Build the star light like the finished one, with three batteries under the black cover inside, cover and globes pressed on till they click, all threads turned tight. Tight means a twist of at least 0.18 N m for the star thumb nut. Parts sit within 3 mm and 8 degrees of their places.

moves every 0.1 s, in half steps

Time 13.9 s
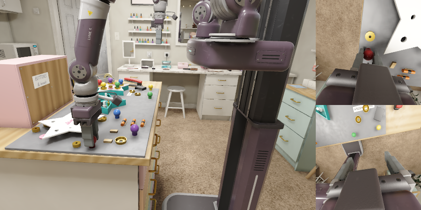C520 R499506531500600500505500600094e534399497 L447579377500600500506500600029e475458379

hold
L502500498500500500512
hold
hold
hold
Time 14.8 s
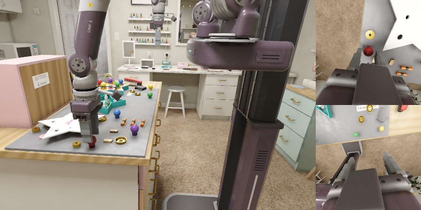C520 R497510526500600500498500600084e532400496 L448573377500600500506500600041e476452379

R476548410500464502494 L531410462500484500500
R475552404500462502500 L542412447500480500500
R473554402498462502494 L549418437500476500500
R471552404498462502500 L553422434500474498500
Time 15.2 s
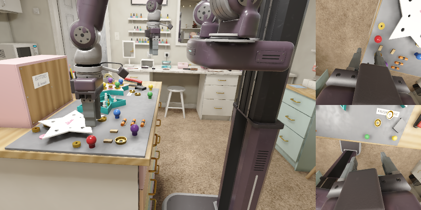C520 R491521506500600500471500596072e523404492 L455555367499600500492500600041e485434372

R473552404498462502494 L553422436500474498500
R473554404498462502500 L553420436500476498500
R471554406498462502494 L553420436500476498500
R471552406498462502500 L553422436500474498500
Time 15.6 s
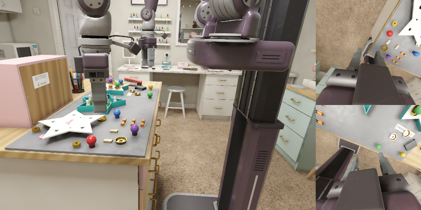C520 R485533486500600501446500584060e510411483 L466538353499600500474499597041e499420365

R473554406498462502494 L555422436500474498500
R473554404498462502500 L555422434498474498500
R473554404498462502494 L555420434498474498500
R471554406498462502500 L553420436500476498500
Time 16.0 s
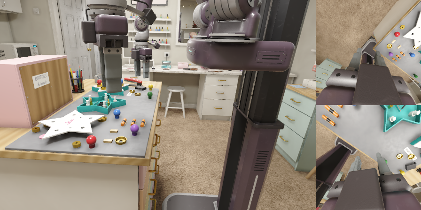C520 R479545466500600501425500566048e499421469 L477522339499600500456500590041e513409362

R471554406498462502494 L551422438500476498500
R471554404498462502500 L546430445500478498500
R471554404498462500494 L539444455498482498500
R471554406498462500500 L524466476498490498500
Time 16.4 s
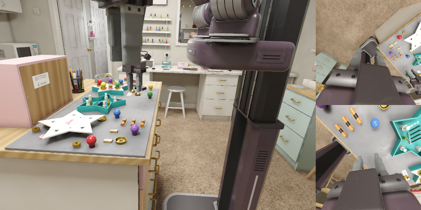C520 R472556446500600501410500544036e493433454 L486508328499600500443499582041e524403362

R471556406498462502495 L511486493
R471556408498462502500
R472556414498462502496
R481554434498468502500
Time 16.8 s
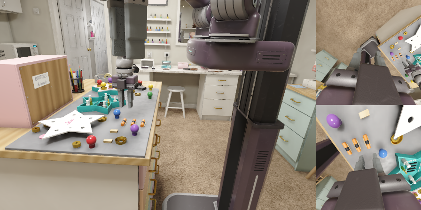C520 R467567428500600501402500520027e491448441 L487506326500600500442500581041e525403362

R489550459498476502500
R495530484498486502500
R500510496
hold
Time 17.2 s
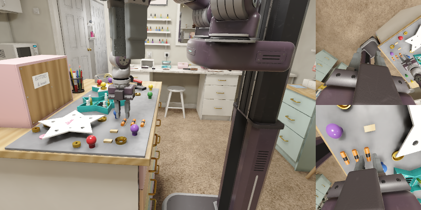C520 R464576420500600501400500505027e490456437 L487506326500600500442500581041e525402362

hold
hold
hold
hold
R502498504
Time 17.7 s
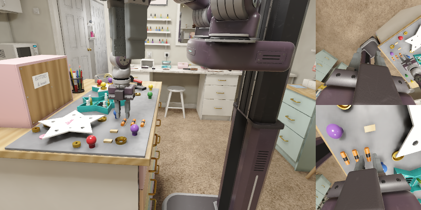C520 R464576420500600500400500505027e490456437 L487506326500600500442500581041e525403362

hold
hold
hold
R504516498
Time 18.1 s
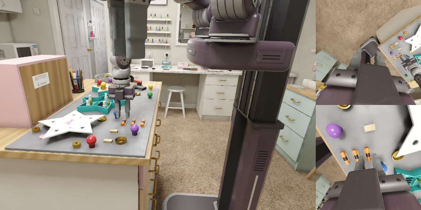C520 R464576420499600500400499505027e490456438 L487506326500600500442500581041e525403362

R504532498
R504528500 L502498504
R502514500498502500500
hold
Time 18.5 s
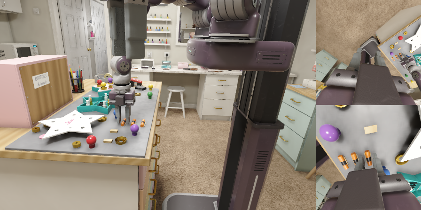C520 R465581420500600500400500506027e490461437 L487506327500600500442500581041e525402362

R502500502
hold
R502500502500498500481
hold
R502498500500500500500
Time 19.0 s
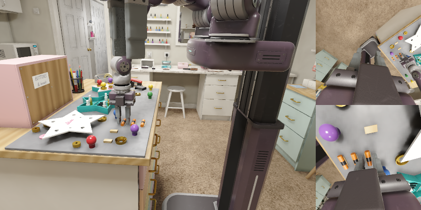C520 R465581420500600500400500505027e490461437 L487506327500600500442500581041e525402362

hold
hold
R502498502
hold
R502498502500500500495
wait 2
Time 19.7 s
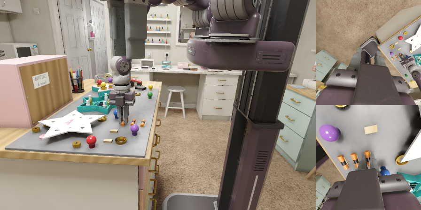C520 R465581420500600500400500506013e490461437 L487506327500600500442500581041e525402362

R500472504500502500500
R495446510500510500500
R482432523500532500500
R471438540500556500500
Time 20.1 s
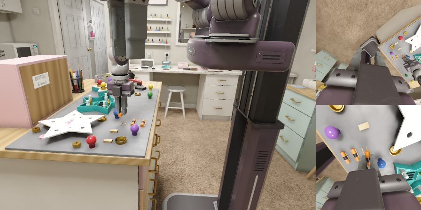C520 R462571423500600500402500522013e490453439 L487506327500600500442500581041e525402362

R454458559500564500500
R441480572500564500500
R436490578502564500500 L502498502
R436492580502566500500
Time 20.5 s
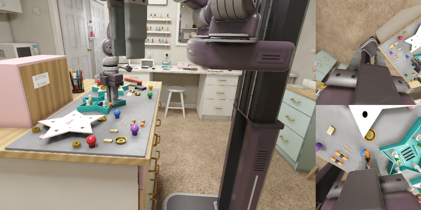C520 R449566438500600500424501565013e485450451 L487506327500600500442500581041e525402362

R438492580502566502500
R436494580502566502500
R436496578502564502500
R438500576500562502500
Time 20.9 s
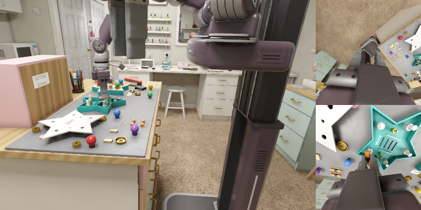C520 R435565454500600500463500593013e479454462 L487506327500600500442500581041e525402362

R445516568500564502500
R456534557502564500500
R471544538502554502500
R482544523500540502500
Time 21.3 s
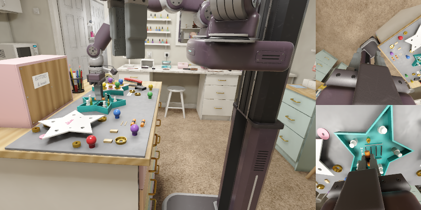C520 R427573465500600500504500600013e475465470 L487506327500600500442500581041e525402362

R493528512500520502500
hold
hold
R502498500500500500500
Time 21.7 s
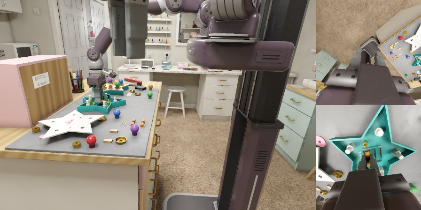C520 R426575466500600500510500600013e475469471 L487506327500600500442500581041e525402362

R502498500
hold
R504498498
R504502494
R504508496
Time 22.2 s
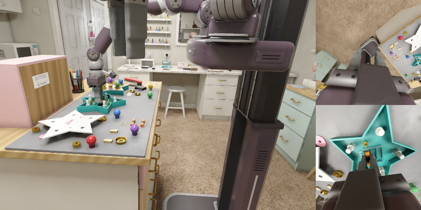C520 R426575465500600500510500599013e475469470 L487506327500600500442500581041e525402362

R502514500
R502512502
R502506500
hold
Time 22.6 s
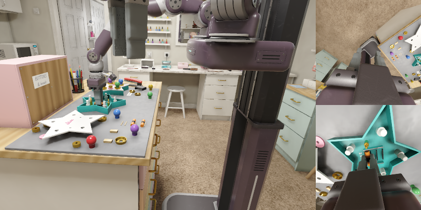C520 R426578465500600500510500599013e475471470 L487506327500600500442500581041e525402362

R502502500500500500510
R502502500500500500507
hold
R502498502
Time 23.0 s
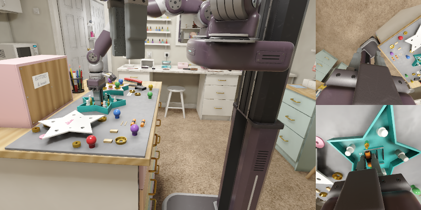C520 R426578464500600500510500599020e475472470 L487506327500600500442500581041e525402362

R504498502
hold
hold
hold
R502484502
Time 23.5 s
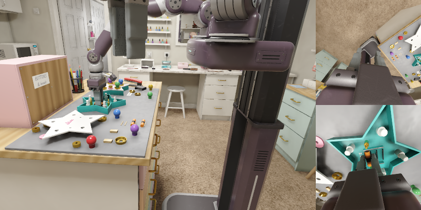C520 R426578465500600500510500599020e475472470 L487506327500600500442500581041e525402362

R502474502
R502478502
hold
hold
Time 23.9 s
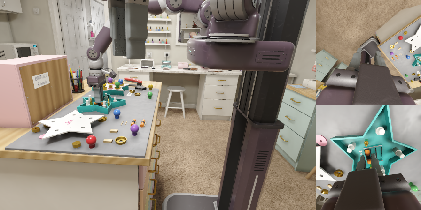C520 R426575465500600500510500599020e475468470 L487506327500600500442500581041e525402362

R502500500500500500480
hold
hold
hold
R502500502
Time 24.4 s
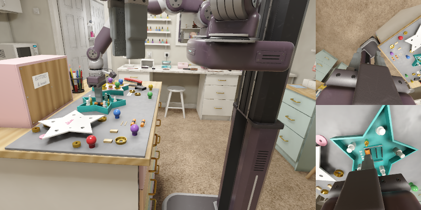C520 R426575464500600500510500599000e475468470 L487506327500600500442500581041e525402362

R502510502
R502520502
R502524502
R504528502
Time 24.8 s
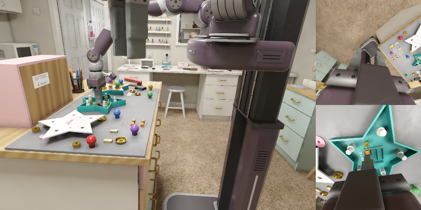C520 R426577465500600500510500599000e475471470 L488506327500600500442500581041e525402362

R504522502
R506518502
R506510502
R506502502
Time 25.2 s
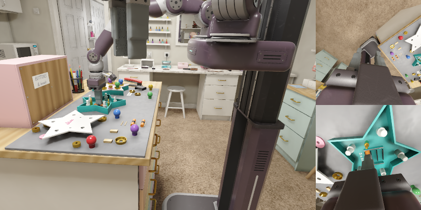C520 R426578465500600500510500599000e475472470 L488506327500600500442500581041e525403362

R506500502
hold
hold
hold
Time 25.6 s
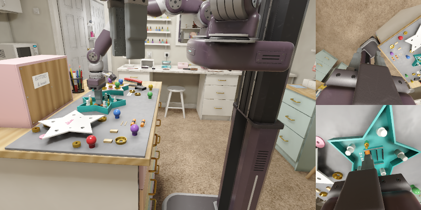C520 R426578465500600500510500599000e475471470 L487506327500600500442500581041e525402362

R506470498500494500500
R513442491500482500510
R536442469500458500508
R564460445500436500510
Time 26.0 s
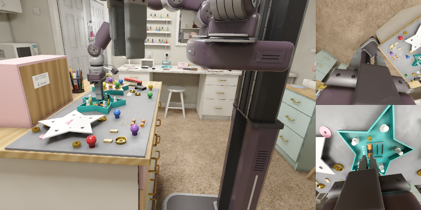C520 R429569462499600500495500600006e477461468 L487506327500600500442500581041e525402362

R579478430500426498500
R586492422498424498505
R588502422498424498500
R586504422500424498505
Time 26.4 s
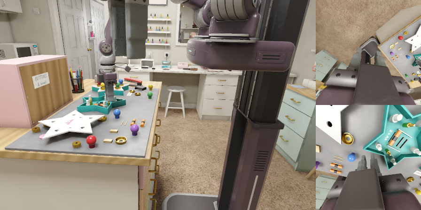C520 R447567446499600500444500583015e483451457 L487506327500600500442500581041e525402362

R586506424500426498500
R586508424498426498504
R586516424498424500500
R579526430498426500503
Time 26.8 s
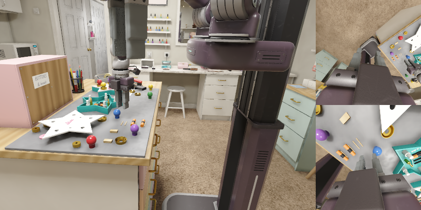C520 R462569431500600500412500547024e490449444 L487506327500600500442500581041e525402362

R566532441498436498500
R549530457498452498500
R528520478498474500500
hold
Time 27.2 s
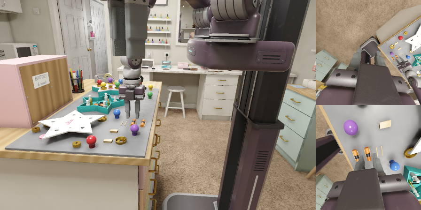C520 R475576420500600500400500506027e495453435 L487506327500600500442500581041e525402362

hold
R502498502500500500500
hold
hold
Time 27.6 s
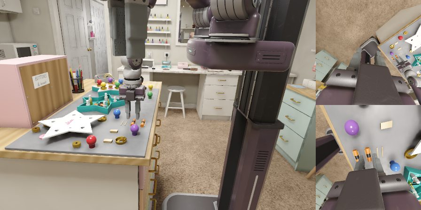C520 R475576420500600500400500506027e495453435 L487506327500600500442500581041e525402362

R502516500
R502532502
R502528502
R502514502
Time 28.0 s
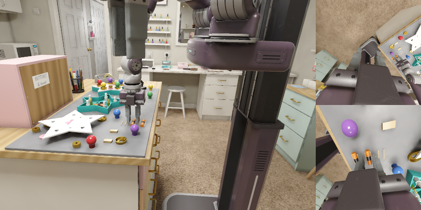C520 R475581419500600500400500506027e494458434 L487506327500600500442500581041e525402362

hold
R502500502
R502498502500500500481
hold
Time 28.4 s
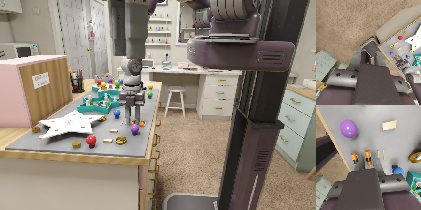C520 R475581419500600500400500506027e494459434 L487506327500600500442500581041e525402362

hold
hold
hold
R502500502500500500495
hold
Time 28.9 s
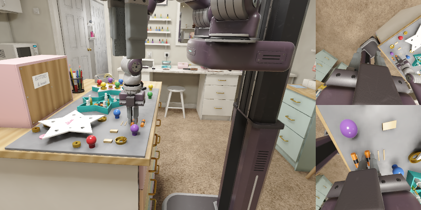C520 R475581419500600500400500506013e494459434 L487506327500600500442500581041e525402362

hold
R495472510500506500500
R485446519500516500500
R465436540500536500500
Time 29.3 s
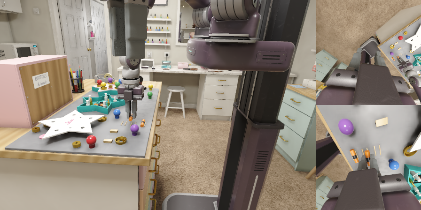C520 R473576421500600500401500511013e494454436 L487506327500600500442500581041e525402362

R449444562500554500500
R436460578500564500500
R432478583502566500500
R428486585502566500500
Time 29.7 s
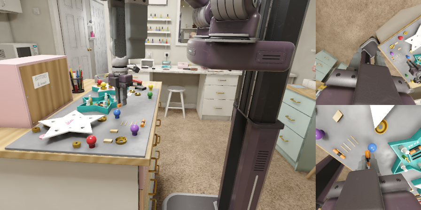C520 R460567436500600499415501552013e488448449 L487506327500600500442500581041e525402362

R430490583502564502500
R428492583502564502500
R428494585502564502500
R428496587502566500500
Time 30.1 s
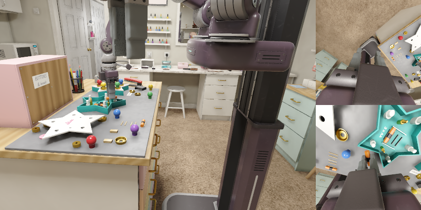C520 R445566453500600500448500585013e482450462 L487506327500600500442500581041e525402362

R430500585502566502500
R436514576502564502500
R447528566500560502500
R460540549500550502500
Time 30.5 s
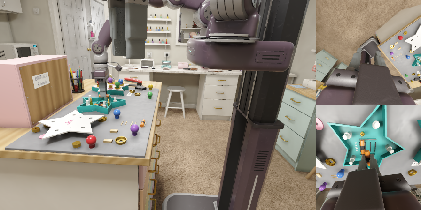C520 R430570471500600500497500600013e477459473 L487506327500600500442500581041e525402362

R474544532502538502500
R487530517502522502500
R496510506500508502500
hold
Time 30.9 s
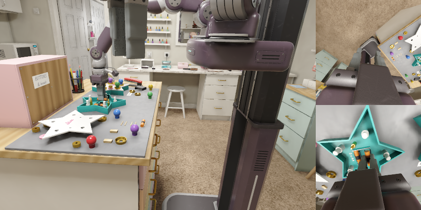C520 R427575474500600500510500599013e475467476 L487506327500600500442500581041e525402362

hold
hold
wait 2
R502502502
R502510502
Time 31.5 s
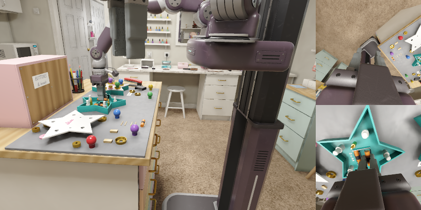C520 R427575473500600500510500599013e475468476 L487506327500600500442500581041e525402362

R502518502
R502514500
R502506500
hold
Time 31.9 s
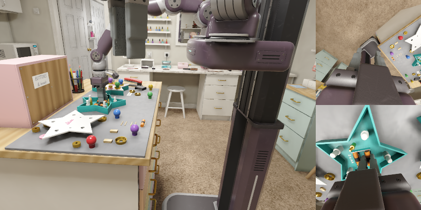C520 R427578474500600500510500599013e475470476 L487506327500600500442500581041e525402362

R502502500500500500510
R502502500500500500507
hold
R502498502
